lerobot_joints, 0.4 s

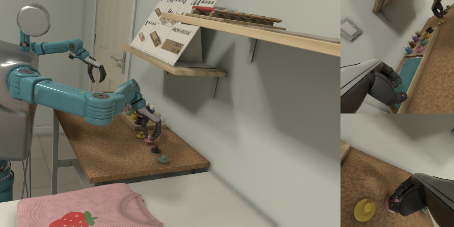R joints 102 54 -87 109 51 -90 89, 593 -307 35, 0 0 -100, 82 -57 0, 7, tips 15 35 124, 21 57 125, 4 58 126. L joints 86 78 -57 122 84 -59 14, 527 288 122, 15 -9 -98, -85 49 -18, 23, tips 15 -28 124, 21 -65 125, 4 -66 125. Torso joints 170. Base. Camera 13 -1403 563, 49 81 -32, 87 -47 15
{"right_j1.pos": 101.6, "right_j2.pos": 54.3, "right_j3.pos": -86.6, "right_j4.pos": 108.6, "right_j5.pos": 51.1, "right_j6.pos": -90.3, "right_j7.pos": 88.6, "right_grip.pos": 8, "right_thumb_x.pos": 15.2, "right_thumb_y.pos": 35.3, "right_thumb_z.pos": 124.4, "right_index_x.pos": 21.5, "right_index_y.pos": 56.6, "right_index_z.pos": 125.4, "right_middle_x.pos": 3.6, "right_middle_y.pos": 58.3, "right_middle_z.pos": 125.6, "left_j1.pos": 86.4, "left_j2.pos": 78.3, "left_j3.pos": -56.9, "left_j4.pos": 121.6, "left_j5.pos": 83.7, "left_j6.pos": -58.6, "left_j7.pos": 14.5, "left_grip.pos": 24, "left_thumb_x.pos": 15.1, "left_thumb_y.pos": -27.5, "left_thumb_z.pos": 124.5, "left_index_x.pos": 21.0, "left_index_y.pos": -65.4, "left_index_z.pos": 125.4, "left_middle_x.pos": 4.0, "left_middle_y.pos": -65.9, "left_middle_z.pos": 125.5, "t1.pos": 169.7, "forward.pos": 0.0, "left.pos": 0.0, "turn_left.pos": 0.0}

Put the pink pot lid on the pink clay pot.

{"right_j1.pos": 106.4, "right_j2.pos": 48.6, "right_j3.pos": -85.8, "right_j4.pos": 107.0, "right_j5.pos": 54.9, "right_j6.pos": -95.6, "right_j7.pos": 89.6, "right_grip.pos": 0, "right_thumb_x.pos": 16.3, "right_thumb_y.pos": 46.3, "right_thumb_z.pos": 120.4, "right_index_x.pos": 20.2, "right_index_y.pos": 50.7, "right_index_z.pos": 122.5, "right_middle_x.pos": 4.1, "right_middle_y.pos": 53.6, "right_middle_z.pos": 123.6, "left_j1.pos": 86.4, "left_j2.pos": 78.3, "left_j3.pos": -57.0, "left_j4.pos": 121.5, "left_j5.pos": 83.6, "left_j6.pos": -58.5, "left_j7.pos": 14.4, "left_grip.pos": 24, "left_thumb_x.pos": 15.1, "left_thumb_y.pos": -27.3, "left_thumb_z.pos": 124.7, "left_index_x.pos": 21.1, "left_index_y.pos": -65.9, "left_index_z.pos": 125.3, "left_middle_x.pos": 4.3, "left_middle_y.pos": -66.5, "left_middle_z.pos": 125.5, "t1.pos": 170.1, "forward.pos": -0.1, "left.pos": 0.0, "turn_left.pos": 0.0}
